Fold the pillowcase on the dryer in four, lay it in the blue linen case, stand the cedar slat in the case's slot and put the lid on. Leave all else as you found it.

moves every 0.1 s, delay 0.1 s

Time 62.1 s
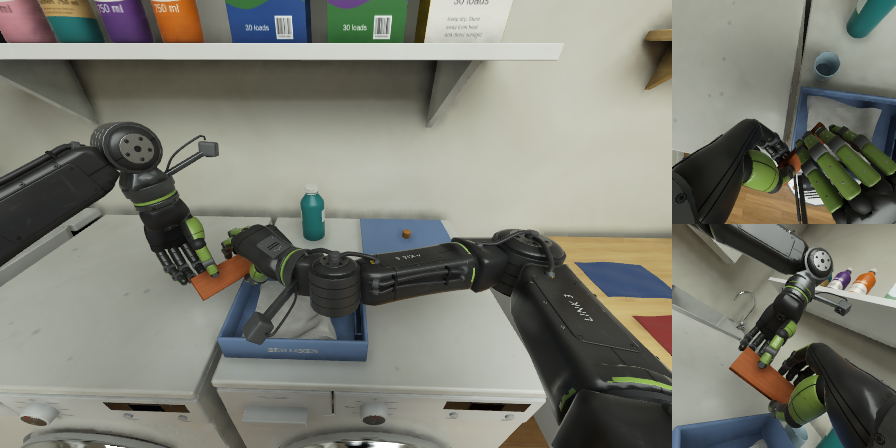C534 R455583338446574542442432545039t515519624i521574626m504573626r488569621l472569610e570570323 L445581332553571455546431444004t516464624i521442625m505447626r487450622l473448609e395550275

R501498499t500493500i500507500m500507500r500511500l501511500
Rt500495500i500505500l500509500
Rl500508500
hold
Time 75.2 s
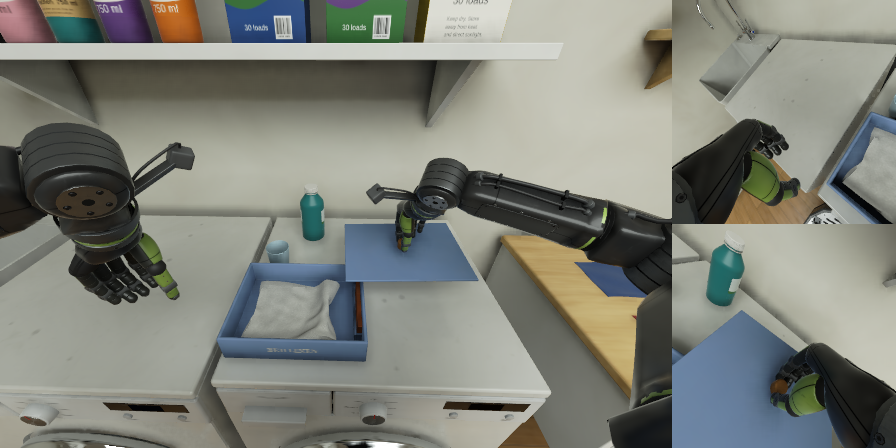C534 R537594366501600500502500600015t516531626i522563627m504559626r488575621l472576609e604554305 L429575317520598501588483455045t515483624i521424625m504423625r487423622l472421609e385529257

R454498461e476494520 L446496482500505505500
R446499471e462493528 L445496482500505505500
R441499479500500500500e450493531 L445496481500504506500
R438499482e445492529 L446497481500504506500
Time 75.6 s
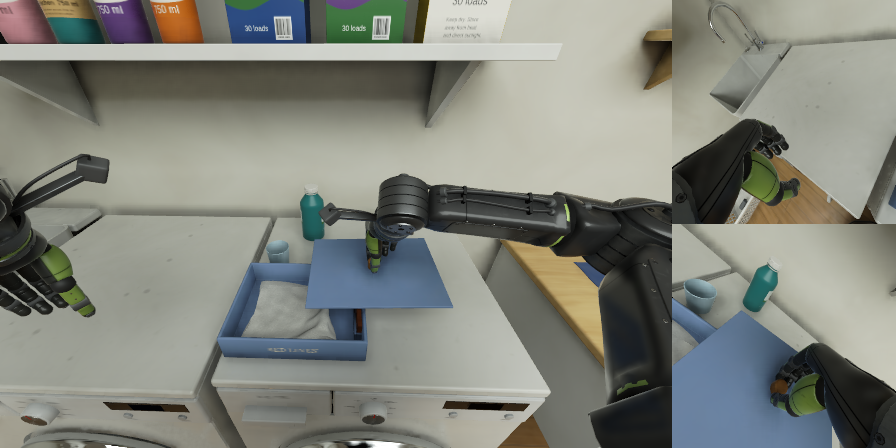C534 R516594351501600500502500600015t516531626i522563627m504559626r488575621l472576609e594551313 L405574310512599500585489449045t515483624i521424625m504423625r487423622l472421609e374534240

R438499483 L447496482500504506500
R442498484 L449496482500504506500
R447498485 L453497483500504505500
R461498489 L465497487501503504500
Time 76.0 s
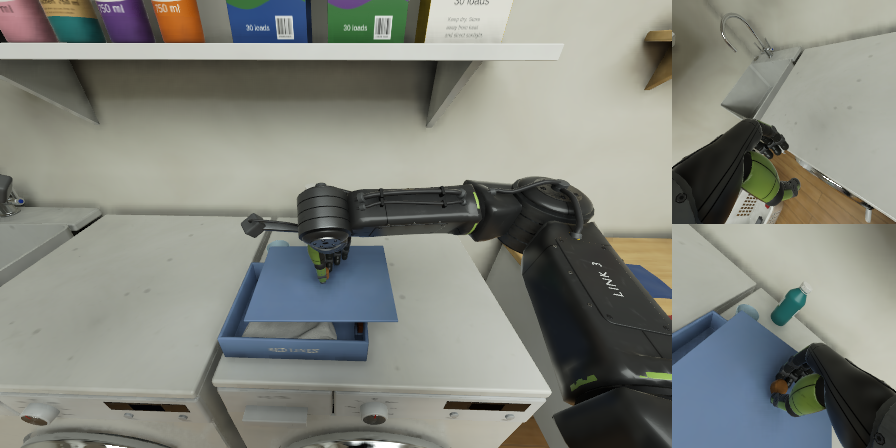C534 R490594344501600500502500600015t516531626i522563627m504559626r488575621l472576609e569549324 L381573302504600499583496444045t515483624i521424625m504423625r487423622l472421609e368541223

R475498493 L478497492
R490498497 L492497496500500502500
R499499499 L500498499
hold
